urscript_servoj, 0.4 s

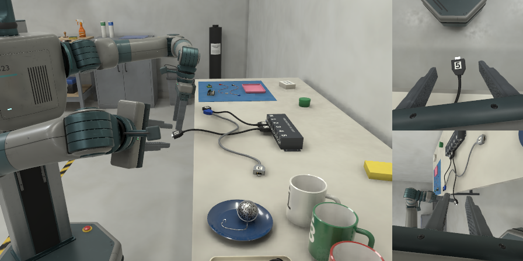R joints 75 5 -46 47 -66 89 19, 708 108 186, -33 87 -38, 14 -35 -93, 34. L joints 113 90 -113 127 -79 90 -88, 363 450 37, -12 -16 -98, -81 58 0, 90. Torso joints 627. Camera 1267 -336 484, -66 65 -37, 71 71 -2
servoj([1.3141, 0.0890, -0.7996, 0.8169, -1.1434, 1.5606, 0.3328]) # right
rq_move(187) # right
servoj([1.9709, 1.5746, -1.9660, 2.2247, -1.3719, 1.5681, -1.5417]) # left
rq_move(76) # left
set_torso([0.627])

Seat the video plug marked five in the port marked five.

servoj([1.9565, 1.5685, -1.9736, 2.2275, -1.3750, 1.5615, -1.5718]) # left
